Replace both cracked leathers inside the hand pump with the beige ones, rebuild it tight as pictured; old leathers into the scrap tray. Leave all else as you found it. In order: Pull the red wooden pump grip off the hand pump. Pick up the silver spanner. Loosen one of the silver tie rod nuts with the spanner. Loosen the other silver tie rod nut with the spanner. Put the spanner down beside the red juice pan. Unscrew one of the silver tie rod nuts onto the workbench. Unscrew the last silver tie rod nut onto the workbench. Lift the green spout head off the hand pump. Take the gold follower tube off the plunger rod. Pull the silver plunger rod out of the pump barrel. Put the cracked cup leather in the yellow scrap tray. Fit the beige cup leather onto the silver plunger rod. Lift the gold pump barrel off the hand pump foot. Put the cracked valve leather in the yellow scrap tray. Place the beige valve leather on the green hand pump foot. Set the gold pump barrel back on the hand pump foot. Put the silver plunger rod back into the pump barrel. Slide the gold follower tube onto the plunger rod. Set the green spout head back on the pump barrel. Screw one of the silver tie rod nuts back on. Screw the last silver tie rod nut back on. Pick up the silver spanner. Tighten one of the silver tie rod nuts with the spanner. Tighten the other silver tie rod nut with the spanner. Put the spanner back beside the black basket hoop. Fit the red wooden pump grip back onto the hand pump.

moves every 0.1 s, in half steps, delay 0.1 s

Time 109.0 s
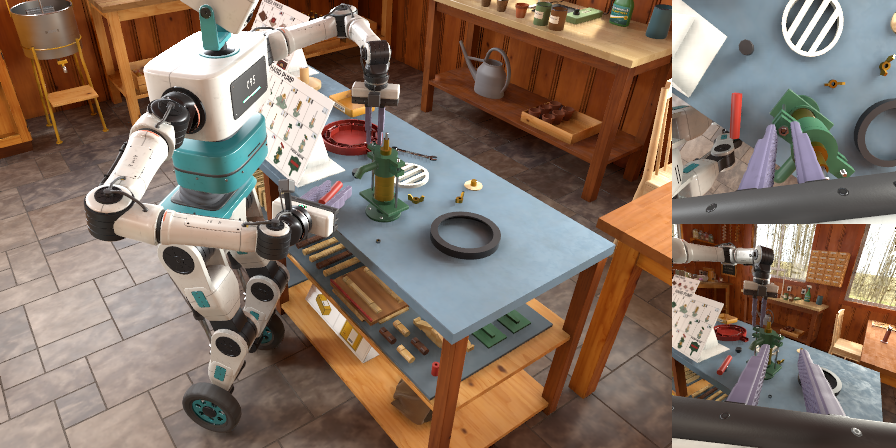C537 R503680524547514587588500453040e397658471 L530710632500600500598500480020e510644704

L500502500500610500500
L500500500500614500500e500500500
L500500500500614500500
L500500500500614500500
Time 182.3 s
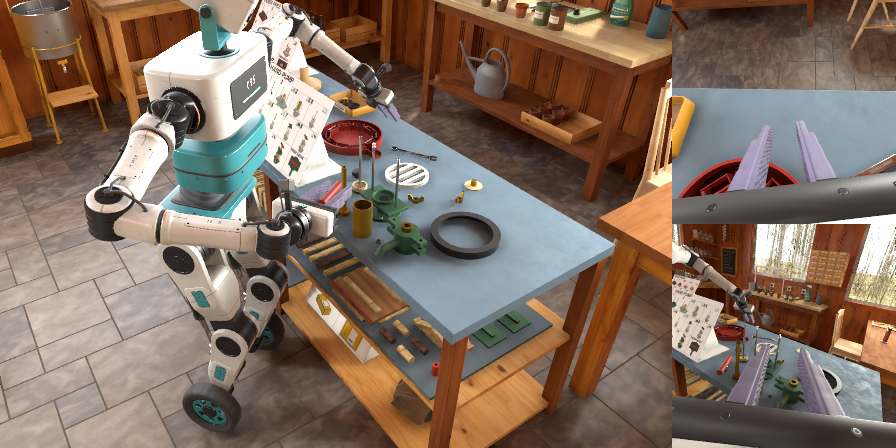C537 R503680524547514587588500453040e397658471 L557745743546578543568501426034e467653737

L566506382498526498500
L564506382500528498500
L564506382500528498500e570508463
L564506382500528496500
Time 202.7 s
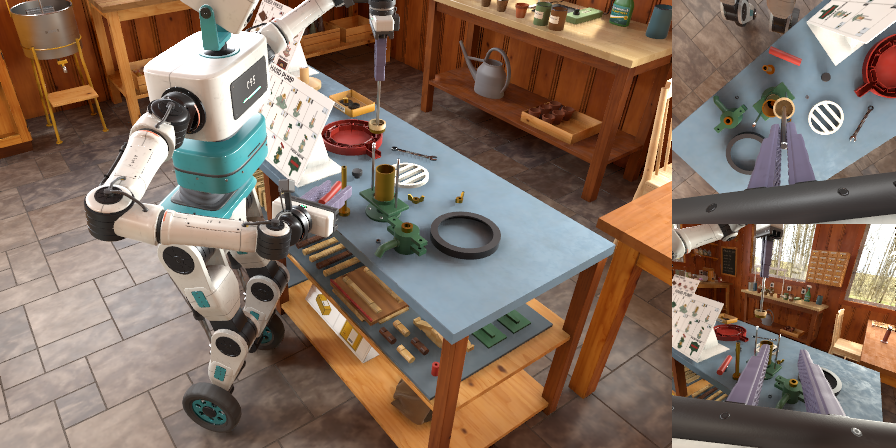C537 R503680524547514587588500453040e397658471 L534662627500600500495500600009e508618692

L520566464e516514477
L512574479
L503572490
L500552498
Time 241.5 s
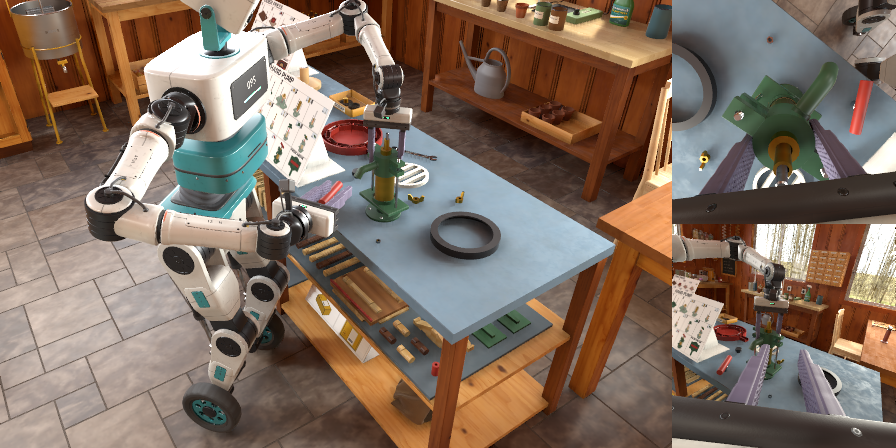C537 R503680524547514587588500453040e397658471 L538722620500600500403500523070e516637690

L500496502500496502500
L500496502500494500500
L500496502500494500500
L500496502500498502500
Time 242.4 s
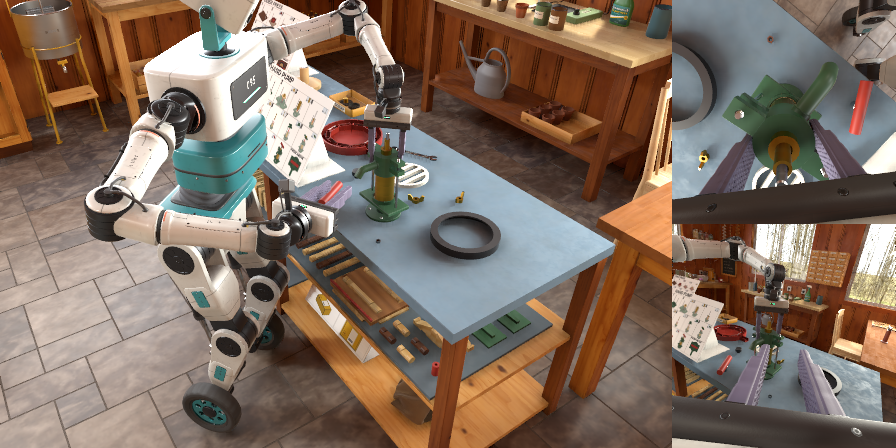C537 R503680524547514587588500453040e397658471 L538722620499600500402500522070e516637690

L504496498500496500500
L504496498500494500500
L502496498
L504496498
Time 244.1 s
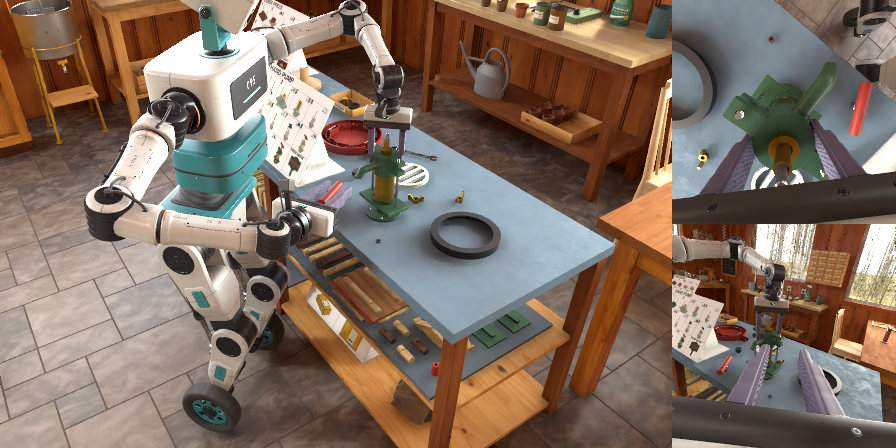C537 R503680524547514587588500453040e397658471 L538722620500600500402500521070e516637690

L508496499
hold
L510494499
L510494497
L511496495
L511494495498498500500
L506492497498504500500
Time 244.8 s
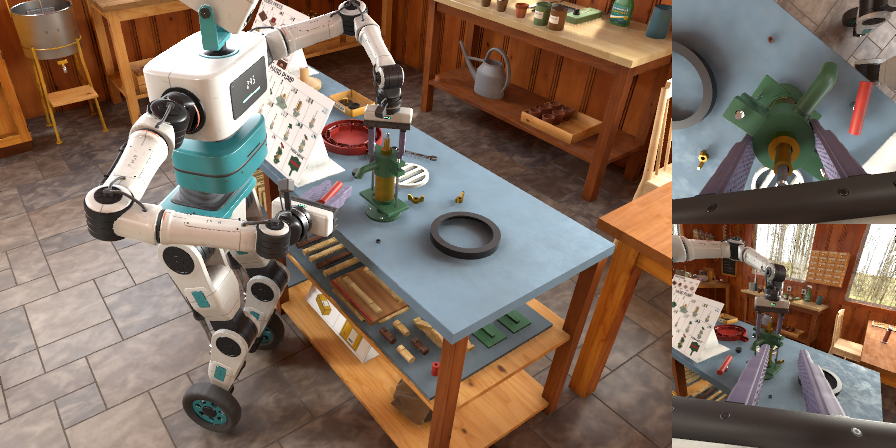C537 R502680525547514587588500453040e397658471 L538722620499600500402499521070e516637690

L506490497498506500500
L504490496
hold
hold
L500492500500500500500
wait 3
L498490500
hold
hold
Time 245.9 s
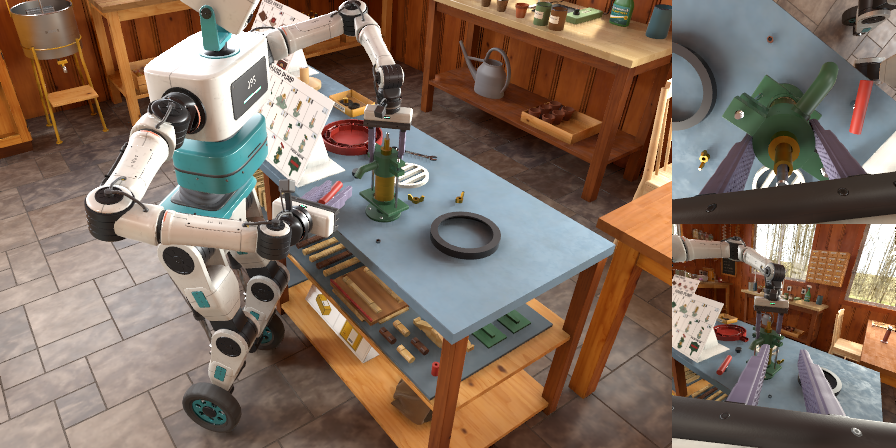C537 R503680524547514587588500453040e397658471 L538722620499600500403500522070e516637690

hold
L500500500500500500520
hold
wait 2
L498492500500502500500
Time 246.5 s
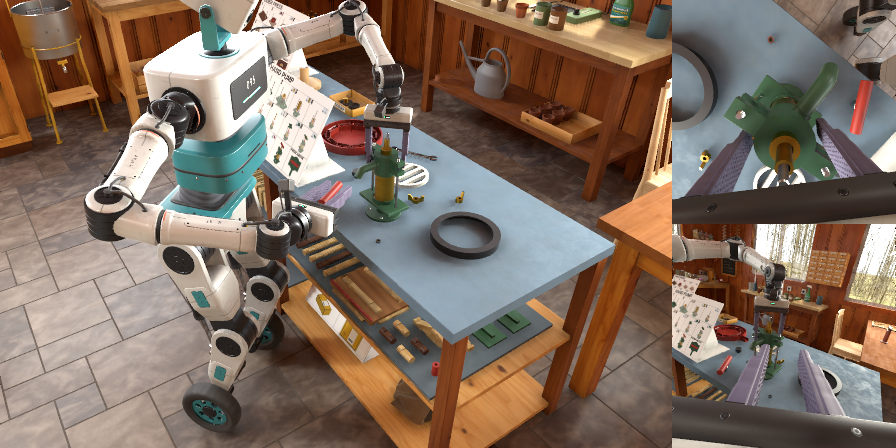C537 R503680524547514587588500453040e397658471 L538722620500600500403500522090e516637690

L500450498500506500500
L504408498
L504392498
L500398496
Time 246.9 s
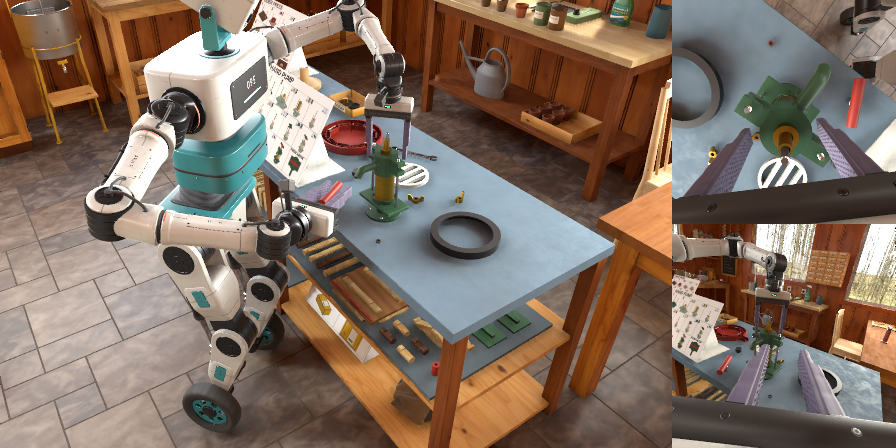C537 R503680524547514587588500453040e397658471 L539708620500600499403500525090e514631691

L497416492e491460489
L496440483500504500460
L494470475500514500460
L493500467500526500460
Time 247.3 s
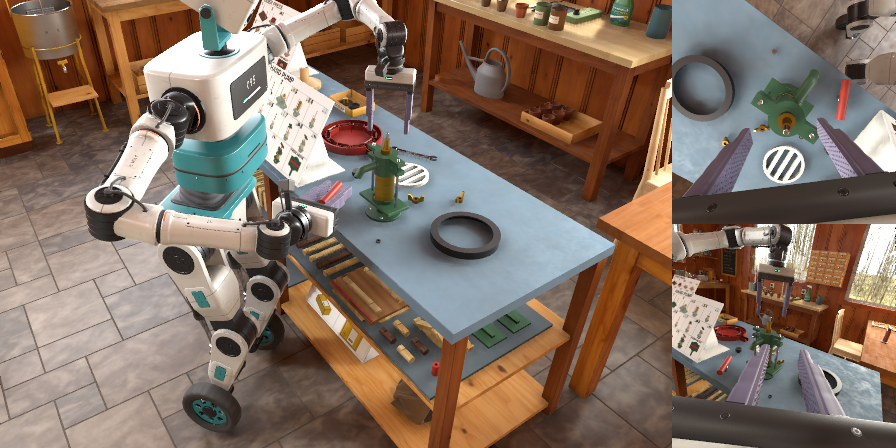C537 R503680524547514587588500453040e397658471 L538691617500600499404500528090e513625688

L494532457500540500500
L493560449500550500500
L490584441500552500460
L486600434500552498480
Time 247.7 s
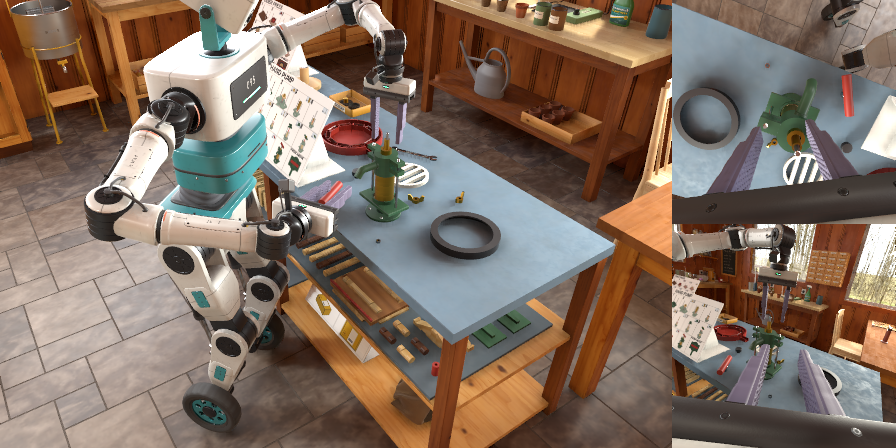C537 R503680525547514587588500453040e397658471 L536700607499600500418500557050e518630678

L486606432498552498500e520544436
L488606435498552500500
L488604437498552500500
L490602441498550498500
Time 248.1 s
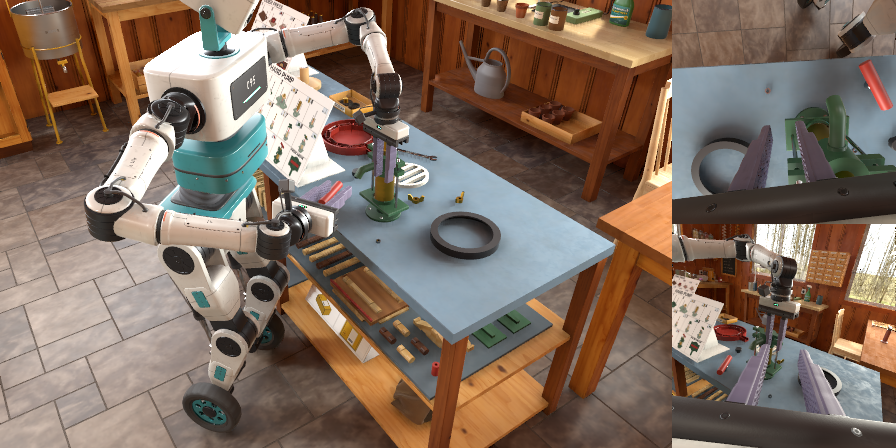C537 R503680524547514587588500453040e397658471 L534724592499600500447499585030e522642663

L493600451498540498500
L493600465498528498500
L496600480498514498500
L501592492
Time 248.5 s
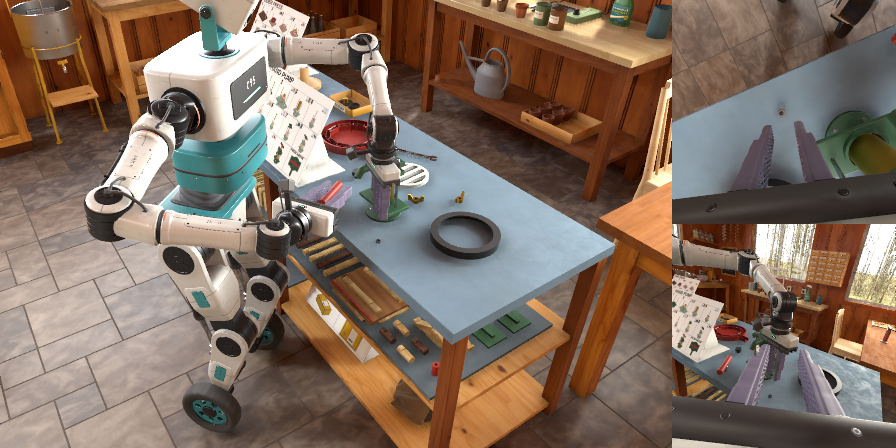C537 R503680524547514587588500453040e397658471 L532744583500600500471500596030e522652654

L502554498
L502516500
hold
hold
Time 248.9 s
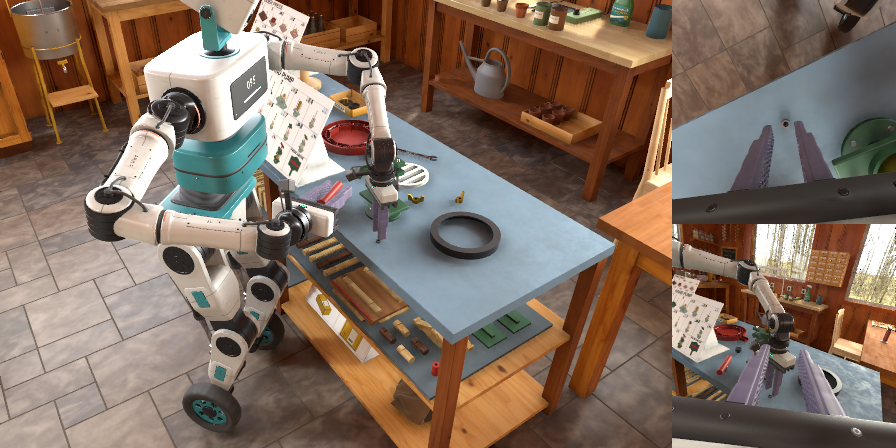C537 R503680524547514587588500453040e397658471 L532756582500600500472500596030e521659651

hold
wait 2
L502500500
hold
hold
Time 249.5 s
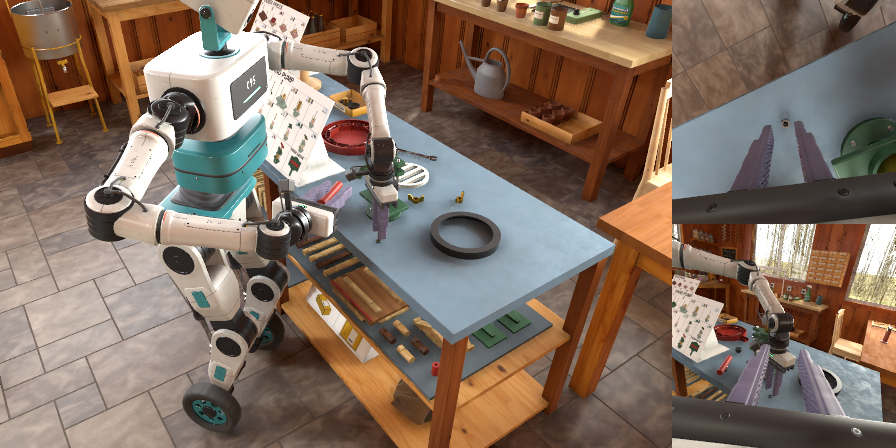C537 R503680524547514587588500453040e397658471 L532756582501600500472501596030e522659651

L500502500
L498520502
L496536504500498500500
L496532502
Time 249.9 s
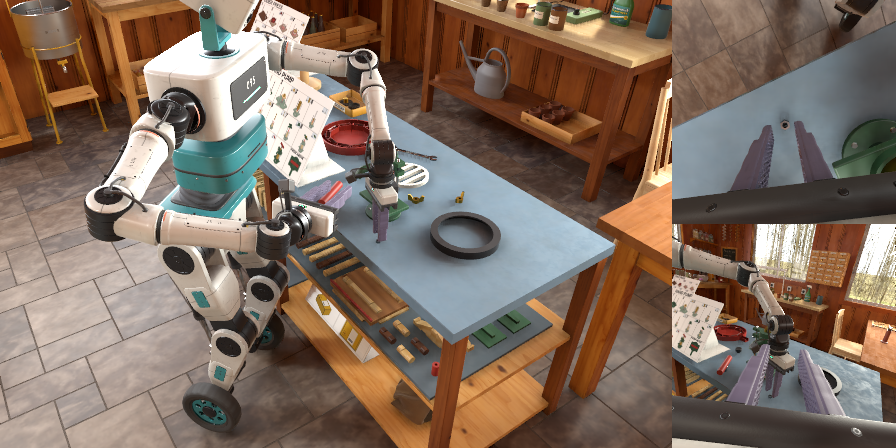C537 R503680524547514587588500453040e397658471 L532760583501600500472500596030e521662650

L498518500
L498510500
L500504500
hold
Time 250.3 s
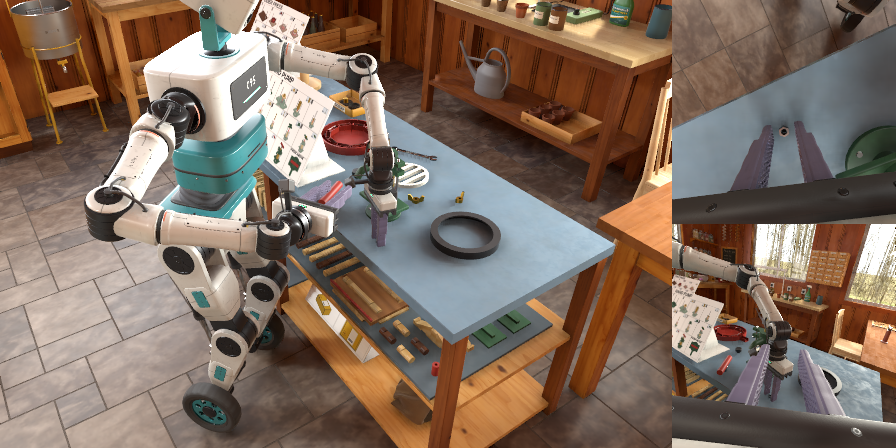C537 R503680524547514587588500453040e397658471 L531763583501600500471500596030e521663650

L500498500500500500470
hold
L500500500
hold
hold
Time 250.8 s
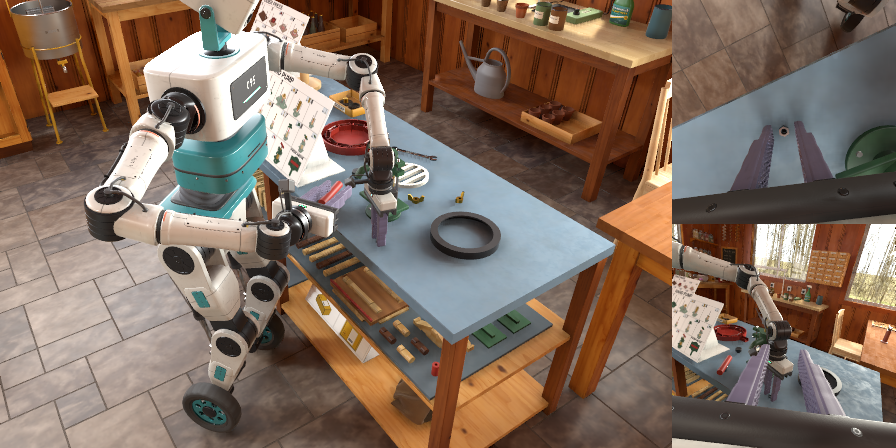C537 R503680524547514587588500453040e397658471 L531763583501600500471500596024e521663650

hold
hold
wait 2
L500452500e505466507
L500406500e509438515
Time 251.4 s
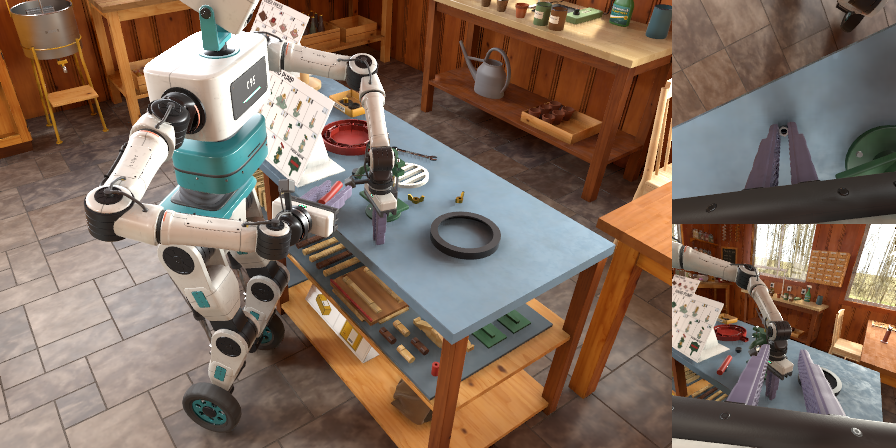C537 R503680524547514587588500453040e397658471 L531762583500600500471500596012e521660651

L500398502
L500414502500498502500
L504426504500484502500
L505436509502466502500
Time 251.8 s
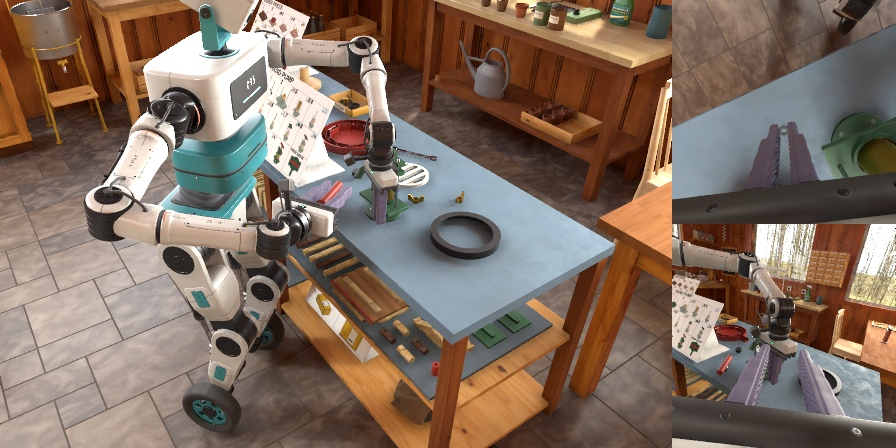C537 R503680524547514587588500453040e397658471 L532741583501600499469501595012e522649655

L507442515502438502500
L508444519500412502500
L510446523500402500500
L514450525500402500500e495460526
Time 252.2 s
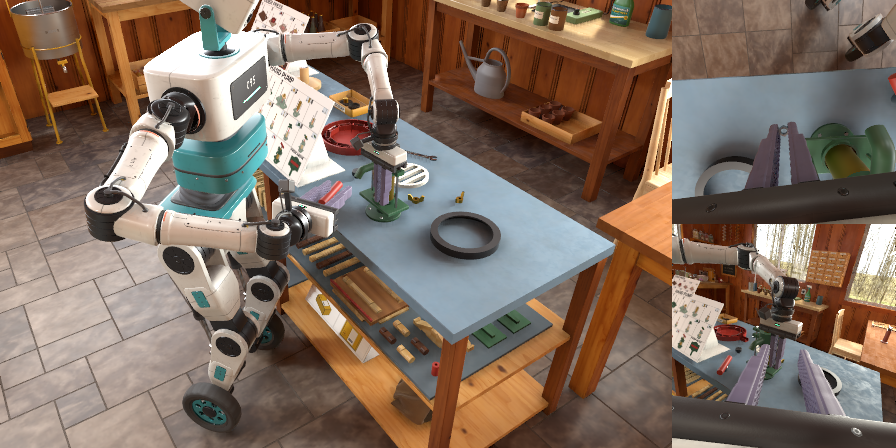C537 R503680524547514587588500453040e397658471 L533728587500600499425501566012e522641660

L513454529500402502500
L515458532500400502500
L513462529502400502500
L512466525502402502500
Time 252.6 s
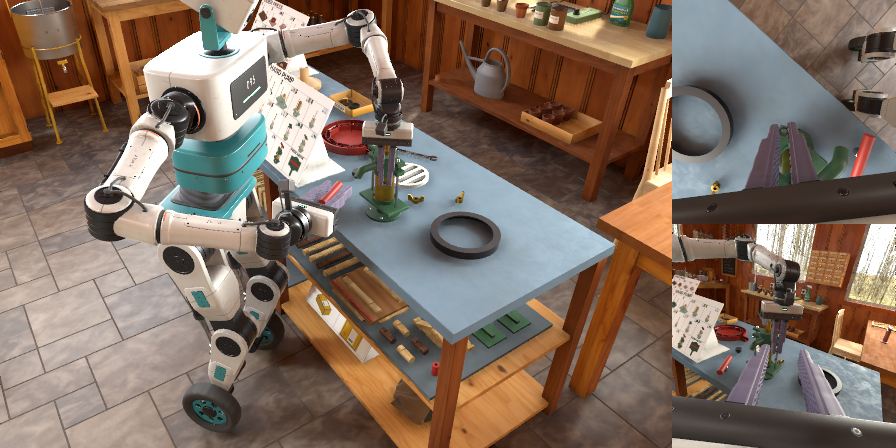C537 R503680525547514587588500453040e397658471 L536718593500600499400500495012e521634666

L514466525500402500500e490468519
L513466527500402500500
L511466527502402500500
L512466525502400500500
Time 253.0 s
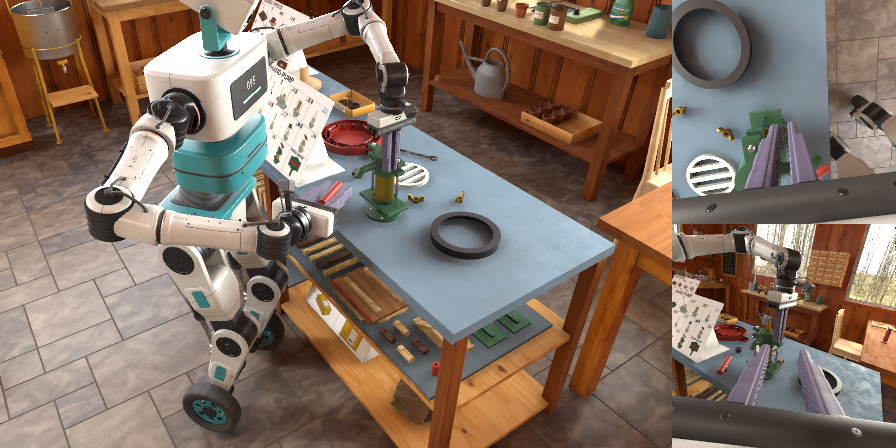C537 R503680524547514587588500453040e397658471 L539710599500600499431499428012e519628671

L514468525502400500500
L513472527502402500500
L510484523500406500500e489476513
L508500519500418500500
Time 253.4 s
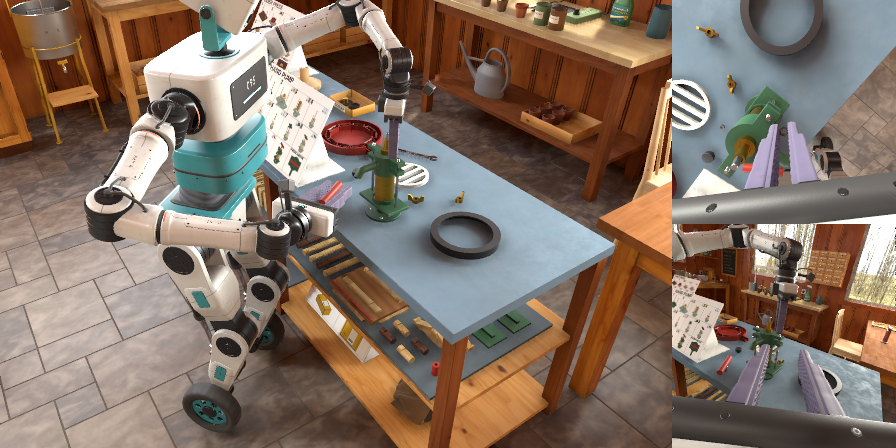C537 R503680525547514587588500453040e397658471 L542703605500600500500500400012e516623675

L505514511502450500500
L503522506
L502520504500498500500
L500512502
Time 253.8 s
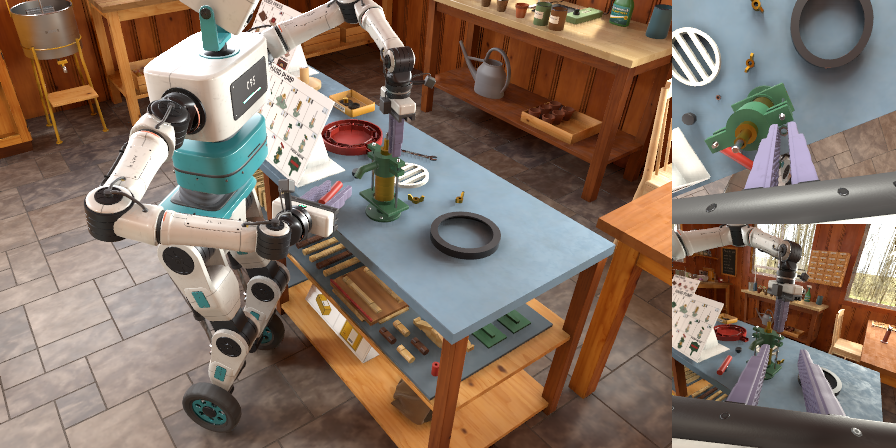C537 R503680524547514587588500453040e397658471 L542707607500600501530501405012e516623675

hold
hold
hold
L512504501
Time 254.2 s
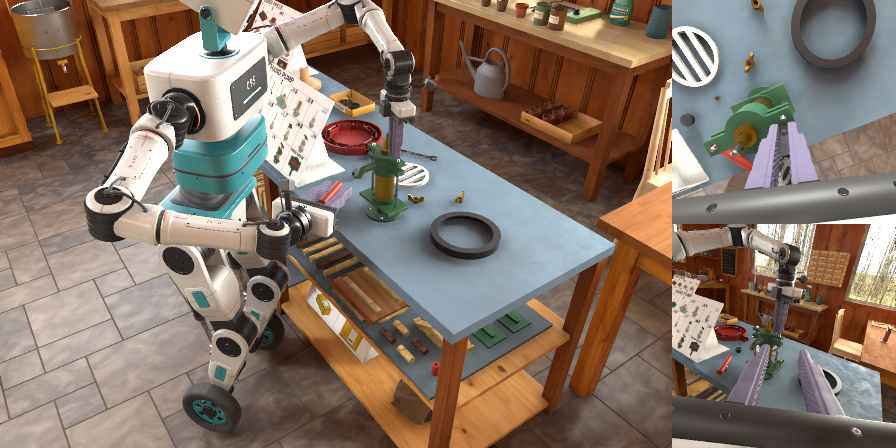C537 R503680524547514587588500453040e397658471 L542708607500600500530500405012e516624675

L522510504500500502500
L516512504
L506512501
hold
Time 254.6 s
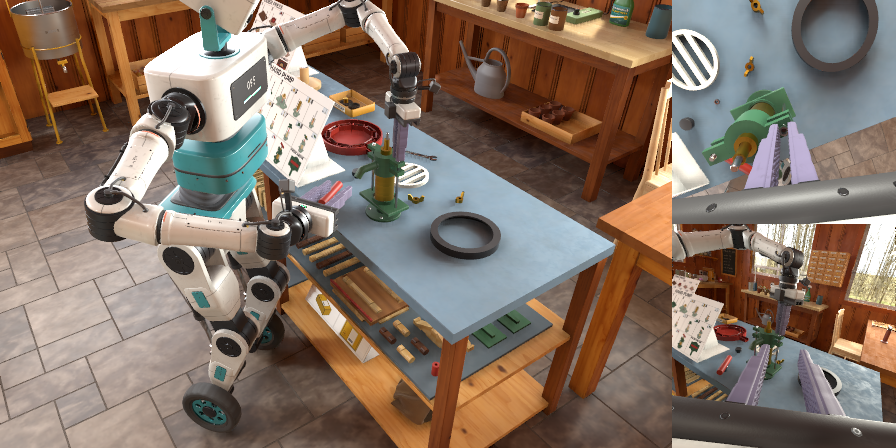C537 R503680525547514587588500453040e397658471 L545710608499600501530501405012e517626675

hold
hold
L500502498498548500500
L500502498498598500500
L500502498498614500500
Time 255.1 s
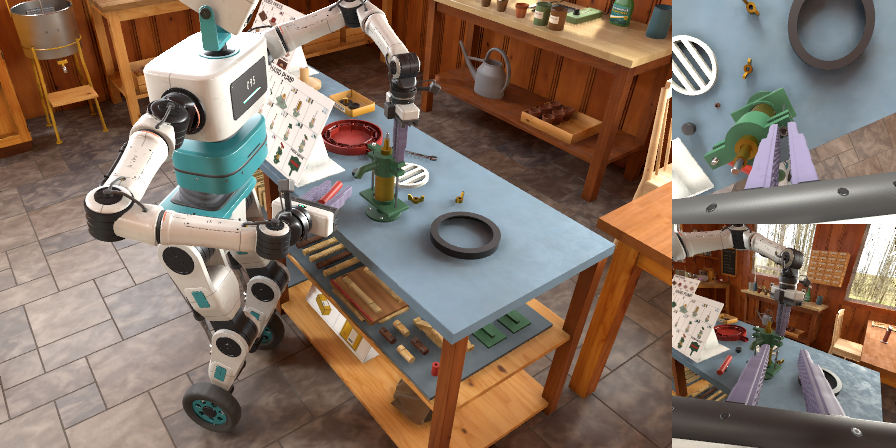C537 R503680525547514587588500453040e397658471 L545710608499600501505501400012e518627675

L500502498496616500500e503512506
L500502498496616500500
L500502498498616500500
L500502496498614500500
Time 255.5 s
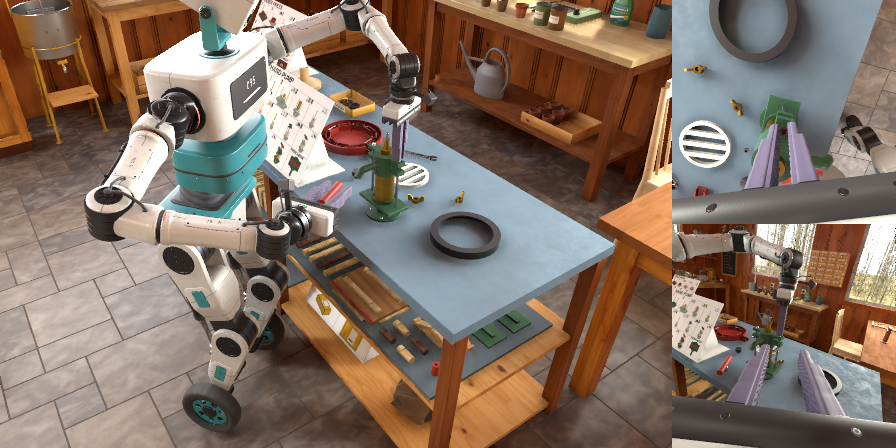C537 R503680525547514587588500453040e397658471 L545710608499600500426500432012e518630677

L500502496498614502500
L500502496498616502500e504514500
L500502496496616502500
L498502496496616502500
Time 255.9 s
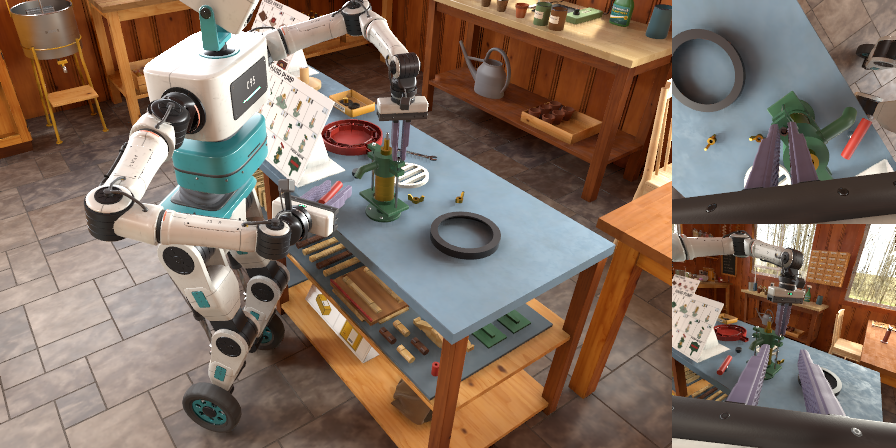C537 R503680525547514587588500453040e397658471 L546710608499600501401499513012e519634677

L498502496498616500500e502510502
L498502496498616500500
L498502496498616502500
L498502498498616502500
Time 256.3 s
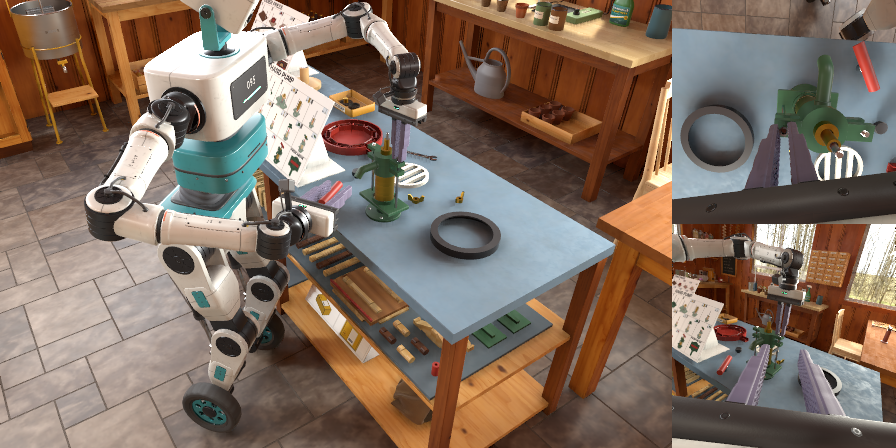C537 R503680525547514587588500453040e397658471 L546710608499600500438499578012e520635678

L498502498498616500500e502508500
L498502498498616500500
L498502498498614500500
L498502498498614502500
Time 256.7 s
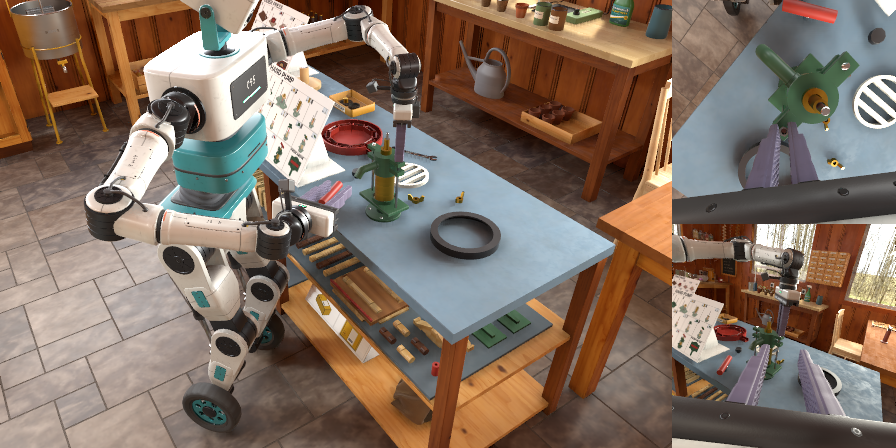C537 R503680524547514587588500453040e397658471 L546710608499600501532500595012e520638678

L498502500498608502510e500504502
L498502500498566500508
L498502500500522500500
hold
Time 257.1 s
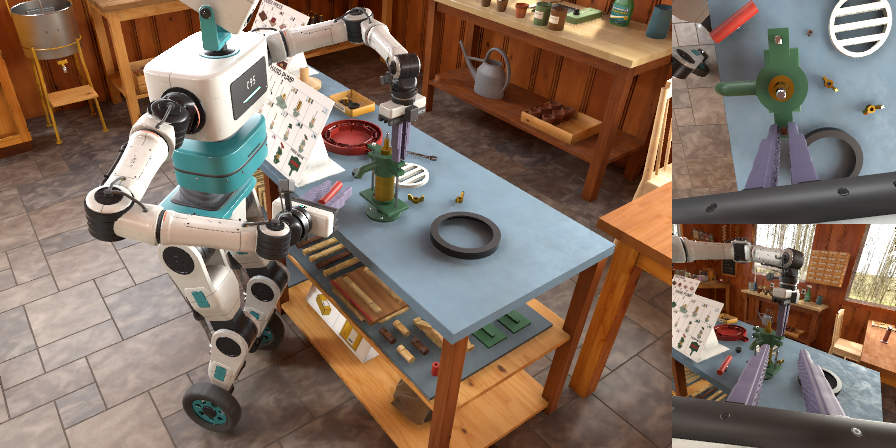C537 R503680524547514587588500453040e397658471 L546710608499600500581501558014e520639678

hold
hold
L500498500500492500500
L500500500500450500500
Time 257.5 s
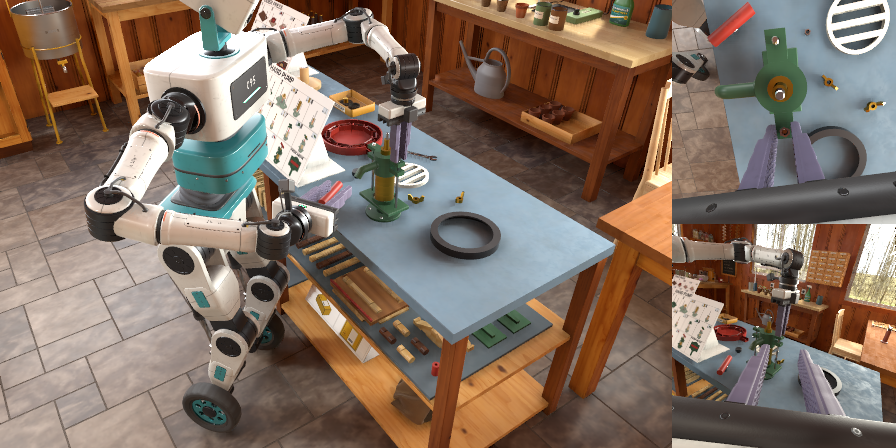C537 R503680525547514587588500453040e397658471 L545710608499600501581501559020e520639678

L500500500500408500500
L500500500500390500500
L500500500502388500500
L500500500502386502500e498488498
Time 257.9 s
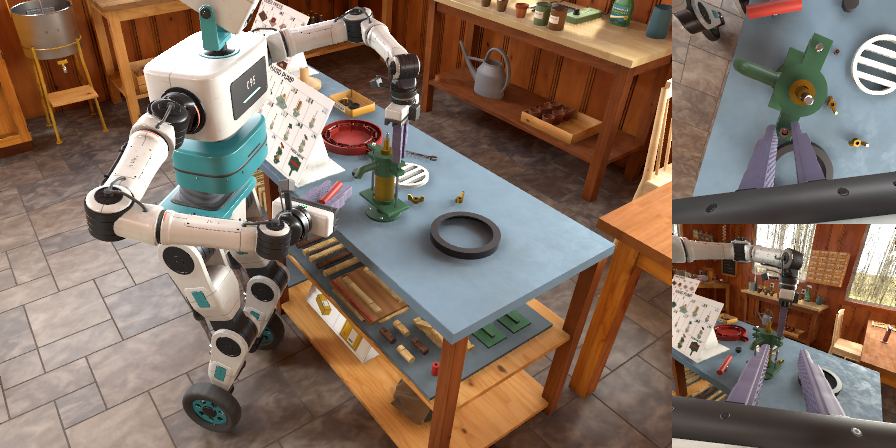C537 R503680524547514587588500453040e397658471 L545710608499600500526500597020e520638678

L500500500500386500500
L500500500500388500500
L500500500502388500500e498490498
L502498500502386500500
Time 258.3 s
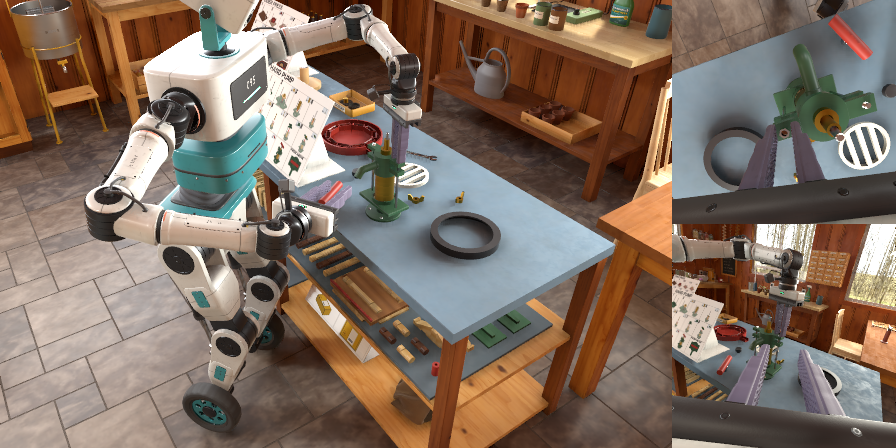C537 R503680524547514587588500453040e397658471 L545710608499600500443499582020e520636678

L500500498500386500500
L500500500500386500500e496484500
L500500500502386500500
L500500498502386500500
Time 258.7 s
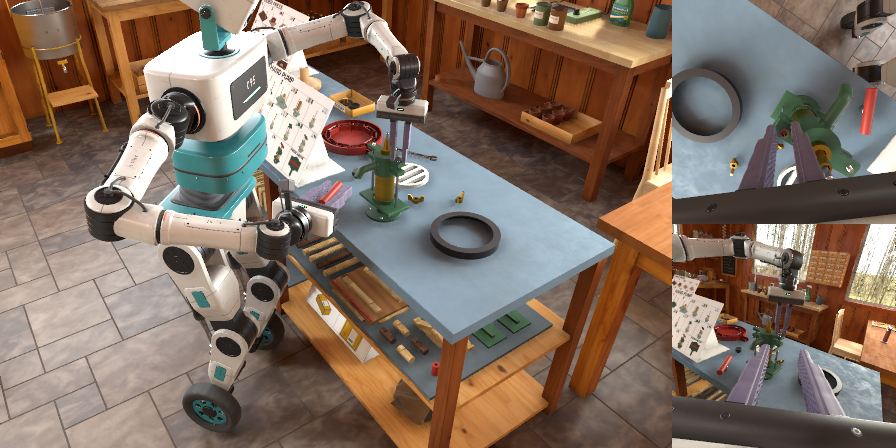C537 R503680525547514587588500453040e397658471 L545710608499600500400499508020e519633677

L500500500500388500500
L500500502500388500500e496484500
L500500502502386500500
L500498498502386500500
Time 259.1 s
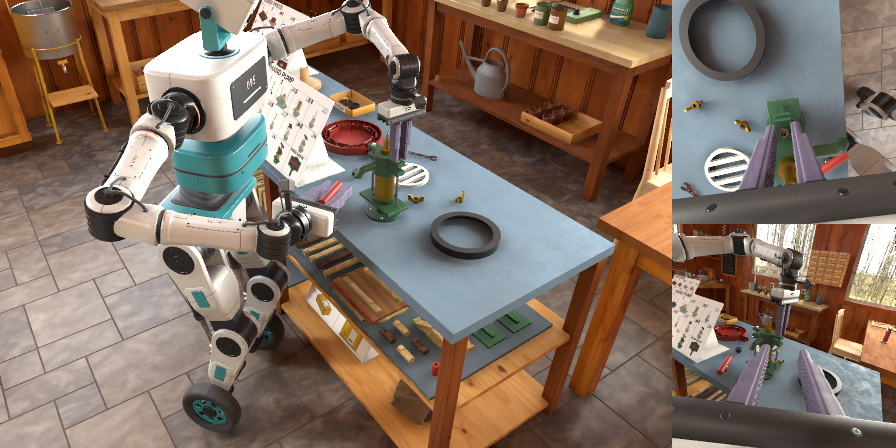C537 R503680525547514587588500453040e397658471 L545710608499600500430499429020e518630676

L500500498500388500500
L500500500500388500500e494482495
L500500502502386500500
L500500500502386500500
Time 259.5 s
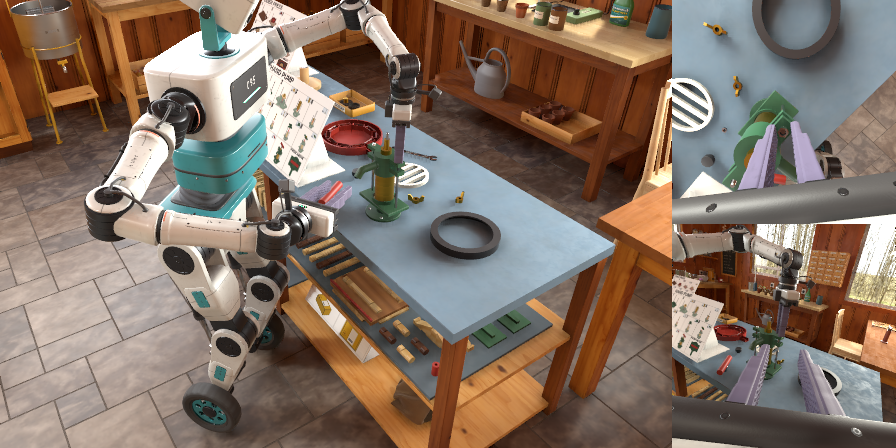C537 R503680525547514587588500453040e397658471 L545710608499600500509500400020e517626675

L500500500502386500500
L500500500502386500500
L500500500502396500480e493478489
L498500500500436500500
